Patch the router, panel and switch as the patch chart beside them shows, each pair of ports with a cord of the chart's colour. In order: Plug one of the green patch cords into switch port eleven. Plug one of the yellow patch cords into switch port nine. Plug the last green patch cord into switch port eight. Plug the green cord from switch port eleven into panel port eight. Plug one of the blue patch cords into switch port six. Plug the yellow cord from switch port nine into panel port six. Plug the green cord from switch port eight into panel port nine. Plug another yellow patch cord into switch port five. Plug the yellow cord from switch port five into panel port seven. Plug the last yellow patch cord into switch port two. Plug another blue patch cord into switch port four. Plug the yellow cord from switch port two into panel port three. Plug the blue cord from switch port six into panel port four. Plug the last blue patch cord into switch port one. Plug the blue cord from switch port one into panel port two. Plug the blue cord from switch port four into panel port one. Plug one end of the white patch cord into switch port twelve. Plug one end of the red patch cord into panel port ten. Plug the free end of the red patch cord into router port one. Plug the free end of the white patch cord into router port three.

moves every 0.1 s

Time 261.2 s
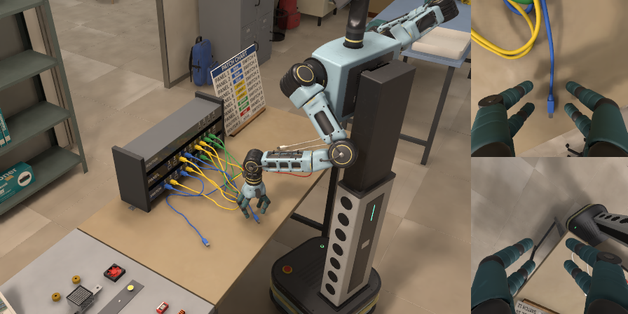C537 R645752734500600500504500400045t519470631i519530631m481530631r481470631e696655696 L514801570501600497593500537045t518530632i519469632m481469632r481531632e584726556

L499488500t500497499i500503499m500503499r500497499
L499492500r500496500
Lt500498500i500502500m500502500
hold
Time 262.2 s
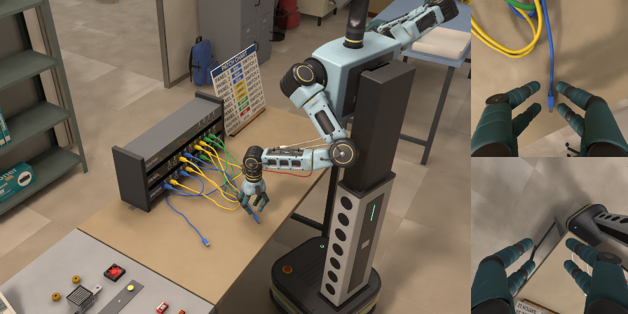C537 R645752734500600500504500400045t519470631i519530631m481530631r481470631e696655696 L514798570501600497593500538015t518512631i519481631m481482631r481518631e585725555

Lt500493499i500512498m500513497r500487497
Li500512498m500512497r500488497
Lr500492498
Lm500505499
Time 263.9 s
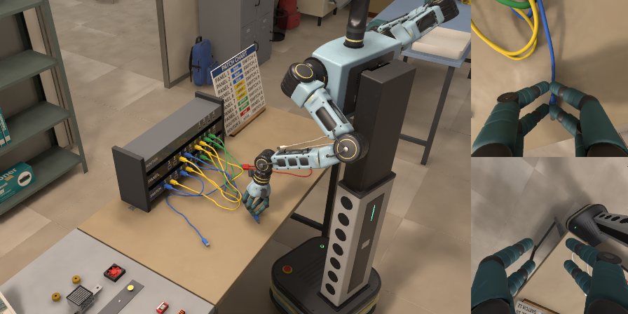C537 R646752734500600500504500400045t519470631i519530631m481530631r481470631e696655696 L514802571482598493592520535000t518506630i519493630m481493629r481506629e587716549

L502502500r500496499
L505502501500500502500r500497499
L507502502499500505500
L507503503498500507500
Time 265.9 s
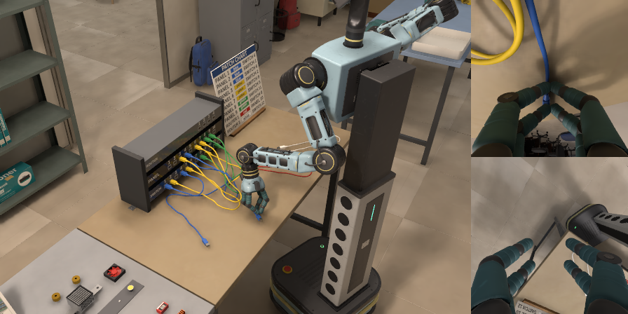C537 R645752734500600500504500400045t519470631i519530631m481530631r481470631e696655696 L517804573516593467590501544000t518507630i519495628m481495629r481508630e574734558

Lt500497499
Lt501495499m500502499
Lt500497499m500495502r500504501
Lm500488502r500512501
Lm500488501
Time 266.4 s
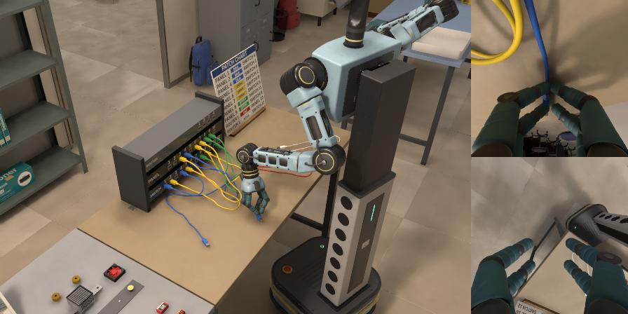C537 R646752734500600500504500400045t519470631i519530631m481530631r481470631e696655696 L517804573516593467590501544000t518507630i519495629m481490630r481513631e574734558

Lt500498499m500489501
Lm500488501
hold
Lm500497500
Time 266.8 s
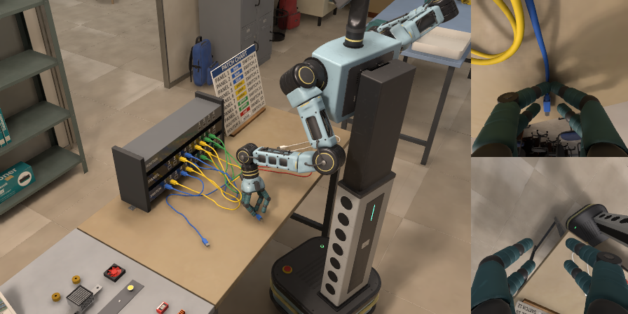C537 R645752734500600500504500400045t519470631i519530631m481530631r481470631e696655696 L517804573516593467590501544000t518507630i519495628m481479631r481520631e574734558

Lm500501500
hold
Lm500502500
hold
Lm500501500
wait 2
L501506495512502504500t500497501i500499503m500505500r500495500
L502507494524504509500
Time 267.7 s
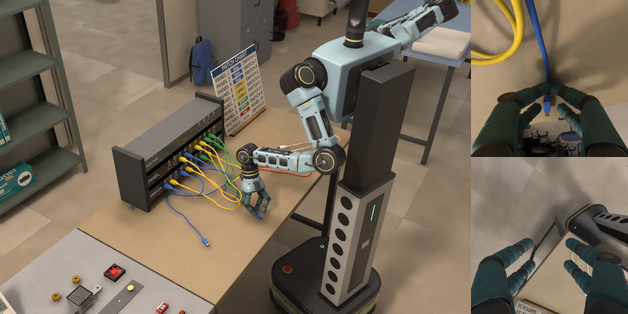C537 R645752734500600500504500400045t519470631i519530631m481530631r481470631e696655696 L517804573515594469590500544000t518507630i519495628m481481631r481519631e575733557

L502508494527504511500
L501507495522503510500t500495500i500501502m500505500r500495500
L499506497513502506500t500493499i500502501m500499500r500495500
Lm500499500
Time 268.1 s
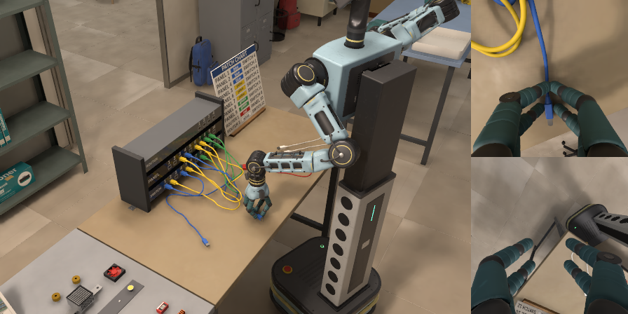C537 R646752734499600500504500400045t519470631i519530631m481530631r481470631e696655696 L517805571502600496592500540000t518506633i519495630m481485631r481513631e585724554

Li500503501r500495500
Lr500495500
Lr500495500
Li500504500r500501500
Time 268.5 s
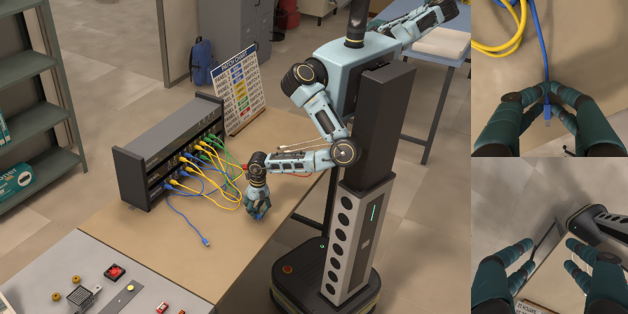C537 R646752734499600500504500400045t519470631i519530631m481530631r481470631e696655696 L517805571501600498592500540000t518506633i519495631m481483631r481509631e585723554

Lt500492497i500504499m500505499r500495498
Lt500481490i500518489m500520491r500480489
Lt500471481i500532476m500535479r500465476
Lt500465473i500541463m500543467r500458464
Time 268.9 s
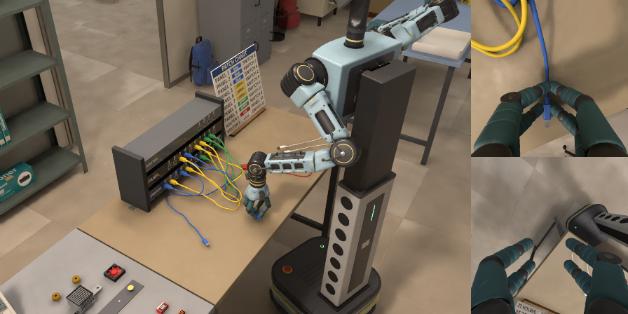C537 R646752734500600500504500400045t519470631i519530631m481530631r481470631e696655696 L517805571501600498592500540000t518505633i519496630m481485630r481508630e585724554

hold
Lm500542468
Lt501467475i500540465m500541469r500460466
Lt501478484i500529478m500532480r500470478
Lt500502496i500502496m500508495r500496495
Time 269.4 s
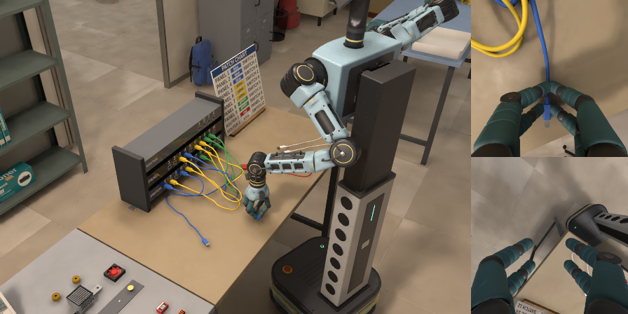C537 R646752734500600500504500400045t519470631i519530631m481530631r481470631e696655696 L517805571501600497592500540000t519505632i519496629m481486630r481507630e585724554

Lt500520499i500480501m500489500r500517500
Lt500521500i500475502m500486501r500521501
Li500472503m500484502r500522501
Lt500513501i500476501m500491501r500512501
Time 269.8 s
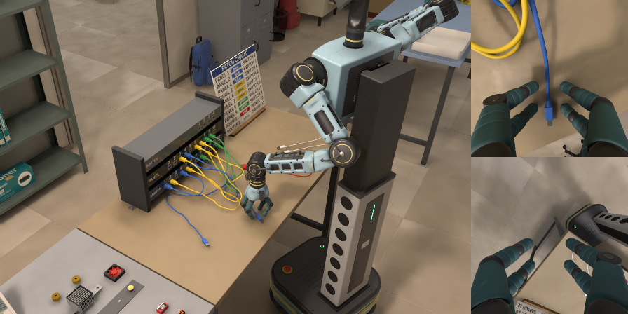C537 R646752734500600500504500400045t519470631i519530631m481530631r481470631e696655696 L517806571501600497592500540032t519523631i519475630m481473631r481527631e585724554

Lt500509500i500490500m500497500r500503500
Lt500508500m500501500
Lt500506501i500504501
L500501499t500494499i500510499m500511498r500490498
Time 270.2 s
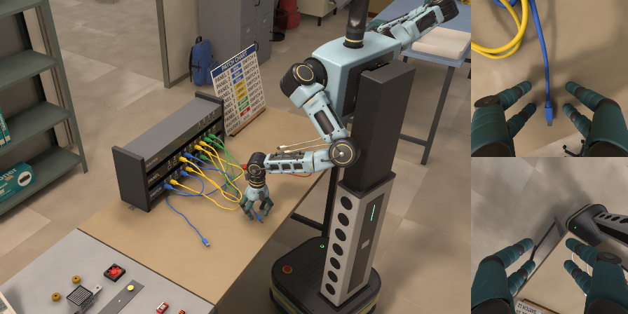C537 R645752734500600500504500400045t519470631i519530631m481530631r481470631e696655696 L517806571501600498592500540046t519530631i519468631m481473631r481528631e585724554

Lt500481495i500527493m500526491r500474491
L500500499t500470489i500540483m500539481r500461481
L499496500t500504502i500497502m500492502r500507502
L499491500t500514505i500485505m500483505r500517505
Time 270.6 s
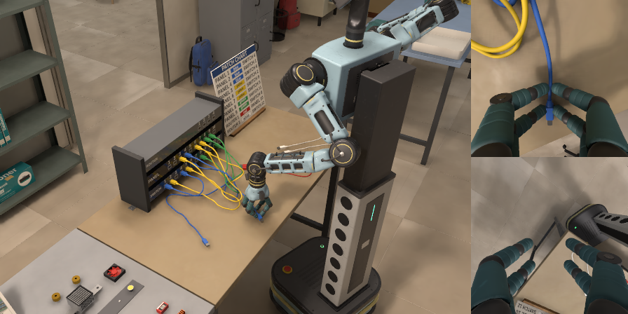C537 R645752734500600500504500400045t519470631i519530631m481530631r481470631e696655696 L517805571501600497592500540010t519515628i519489627m481486628r481514628e585724554

L500487500t500520506i500477507m500479505r500520505
L500485500t500508501i500488502m500488502r500511502
L500486499t500502500i500496500m500497500r500503500
L499488499r500499500
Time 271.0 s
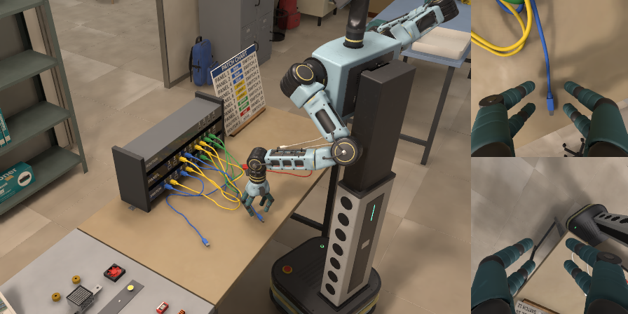C537 R646752734500600500504500400045t519470631i519530631m481530631r481470631e696655696 L517800571501600497592500540039t519528631i519472631m481471631r481529631e586722554

L499492500i500501500m500502500
hold
hold
hold
L507501484501497500500t500495500i500504500m500505500r500495500
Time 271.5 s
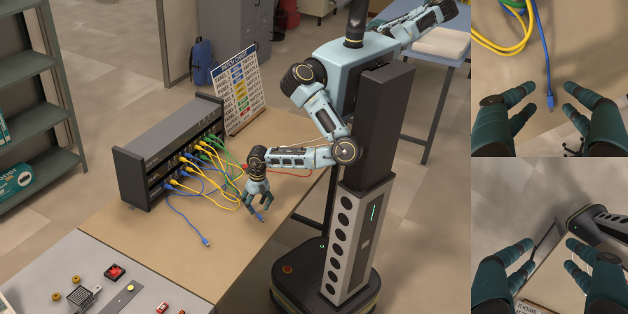C537 R645752734500600500504500400045t519470631i519530631m481530631r481470631e696655696 L517798571501600497592500540038t519527631i519473631m481473631r481528631e586722553

L515503470502494501500
L521506460502492501500t500495500i500505500m500505500r500495500
L520510461502493501500t500496500i500504500m500504500r500495500
L514514473t500496499i500506499m500506498r500494498
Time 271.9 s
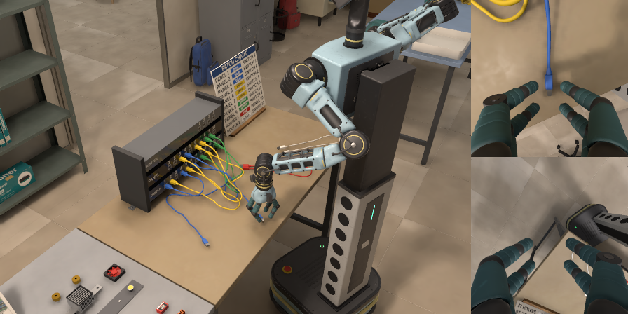C537 R645752734500600500504500400045t519470631i519530631m481530631r481470631e696655696 L522800562501600499589500545029t519522631i519477631m481477631r481523631e592715553

L506517486t500487495i500520493m500521492r500479492
L501515496t500496499i500506498m500507498r500493498
L499511500t500490497i500515495m500515495r500485495
L499506500t500507503i500491504m500490504r500510504
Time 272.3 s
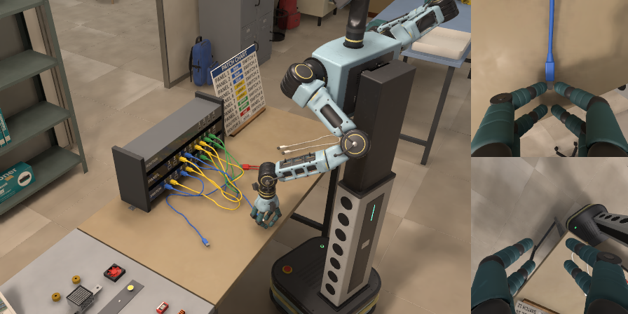C537 R645752734500600500504500400045t519470631i519530631m481530631r481470631e696655696 L525805557500600500588500548009t519514628i519489628m481490627r481510627e592716554

hold
Lt500509503i500488504
Lt500503501i500494502
Lt500502501i500496501m500497501
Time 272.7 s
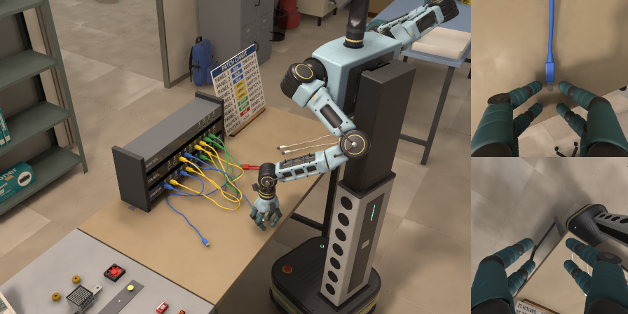C537 R646752734500600500504500400045t519470631i519530631m481530631r481470631e696655696 L525805557500600500588500548023t519520631i519481631m481481631r481519631e592716554

Lt500495500i500504500m500504500r500496500
Li500505500
Lt500494500m500505500r500495500
Lt500495500i500505500m500505500r500495500
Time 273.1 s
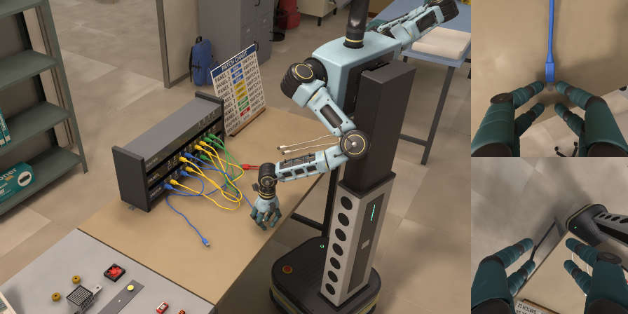C537 R646752734500600500504500400045t519470631i519530631m481530631r481470631e696655696 L525805557500600500588500548014t519515631i519485631m481485631r481515631e592716554

Lt500495500i500505500m500504500r500495500
Lt500494500i500505500m500505500r500495500
Lt500494500i500505500m500505500r500495500
L499501500t500494500i500505500m500505500r500495500
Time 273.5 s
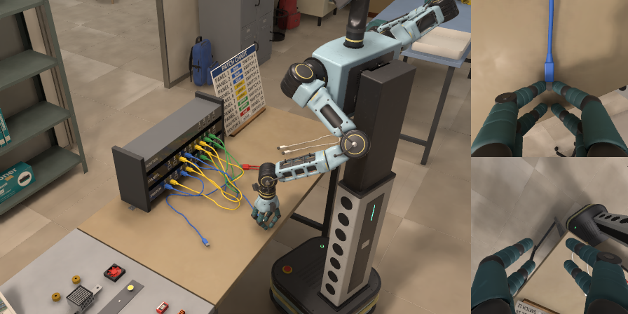C537 R646752734500600500504500400045t519470631i519530631m481530631r481470631e696655696 L525805557500600500588500548006t519511632i519489631m481490631r481510631e592716554

Lt500500499i500500499m500505500r500495500
Li500500499m500505500r500495500
Lt500491496i500512495m500509496r500491496
Lt500479490i500529484m500525484r500475484
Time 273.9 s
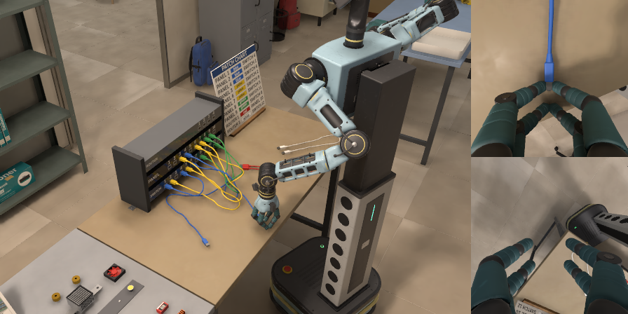C537 R646752734500600500504500400045t519470631i519530631m481530631r481470631e696655696 L525805557500600500588500548003t519509631i519489631m481494631r481506631e592716554

Lt500470481i500542469m500537468r500462468
Lt500469479i500544463m500539464r500461464
Lm500538465r500462465
Lt500471480m500538466
Li500543464
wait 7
L497489499
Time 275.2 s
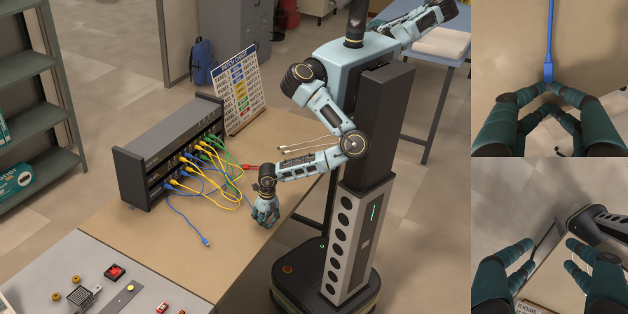C537 R646752734500600500504500400045t519470631i519530631m481530631r481470631e696655696 L525805557500600500588500548001t519507630i519490631m481496630r481505630e592716554

L494477498500502500500
L484470496500513500500
L475472495500526500500t500471481i500544463e485497482
L467479494500538500500e479511489
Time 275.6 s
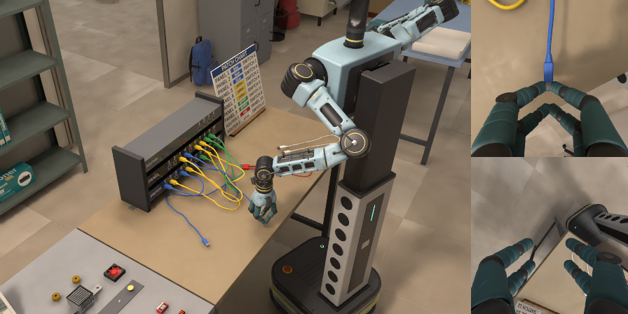C537 R646752734500600500504500400045t519470631i519530631m481530631r481470631e696655696 L521797556500600500593500536001t519507630i519490631m481496630r481505630e590713550

L463485494500545500500e478523499
L462489496500548500500e476529504
L462490499500549500500e474532507
L462491502500549501500e471531508
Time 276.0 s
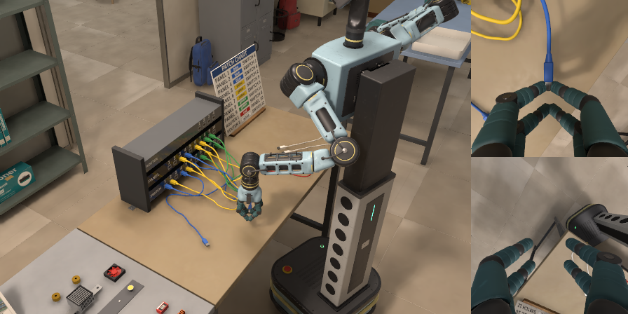C537 R645752734500600500504500400045t519470631i519530631m481530631r481470631e696655696 L508792554500600500598500481001t519507630i519490631m481496630r481505630e582722550

L462492505500548501500e468522499
L461493508500544500500e462511488
L459493510499538500500
L461493511499525500500
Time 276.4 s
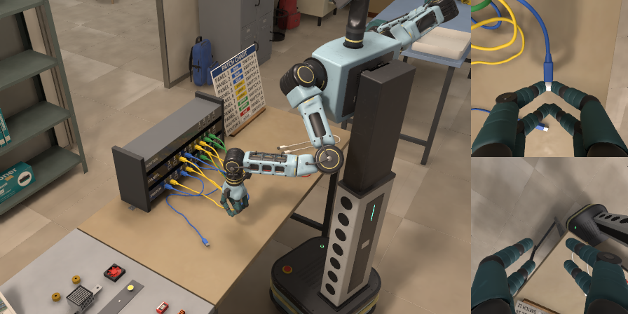C537 R645752734500600500504500400045t519470631i519530631m481530631r481470631e696655696 L495790557500600500575500434001t519507630i519490631m481496630r481505630e569728547

L467494510
L479496507
L490498504
hold
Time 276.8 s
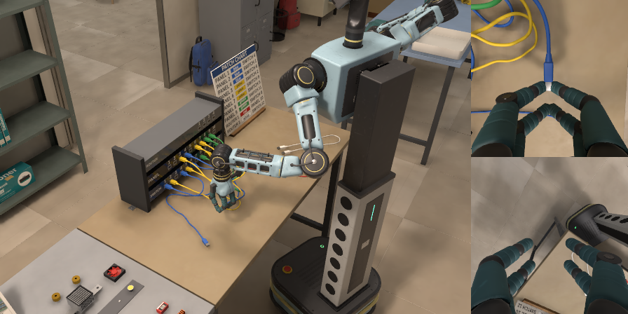C537 R645752734500600500504500400045t519470631i519530631m481530631r481470631e696655696 L486788559500600499567499426001t519507630i519490631m481496630r481505630e560729545

hold
hold
hold
hold
L500500500501500500500
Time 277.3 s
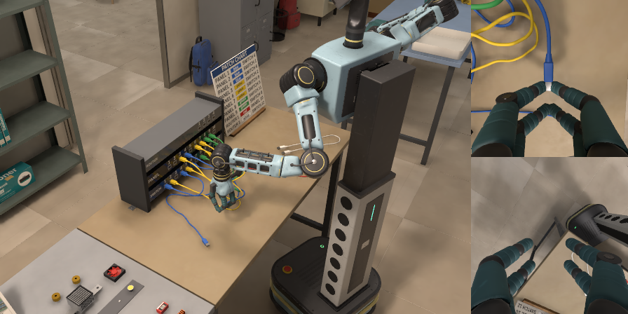C537 R645752734500600500504500400045t519470631i519530631m481530631r481470631e696655696 L486788560500600499567500426001t519507630i519490631m481496630r481505630e560729545

L500500501
L501500502 B500502501
L501500503 B500503502
L501500504 B499504502
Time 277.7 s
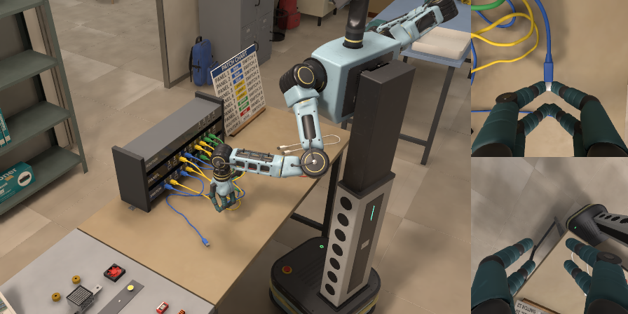C537 R644752734500600500505500400045t519470631i519530631m481530631r481470631e696655696 L486788560500600500568500426001t519507630i519490631m481496630r481505630e560729545

L501501505500501500500 B499504502
L502500507 B499505503
L503500508i500544462 B499505504
L504500509500501500500 B499506504
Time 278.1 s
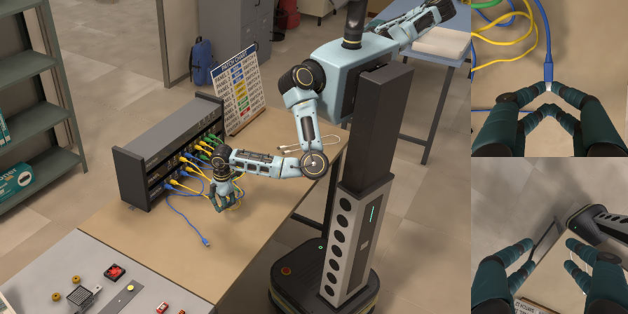C537 R642752732500600500505500400045t519470631i519530631m481530631r481470631e694655695 L486788559500600500568500426001t519507630i519490631m481496630r481505630e560729543

L504500510 B499507504
L504500511500501500500 B499508505
L504501513 B498509505
L505501514501502499500 B498510506
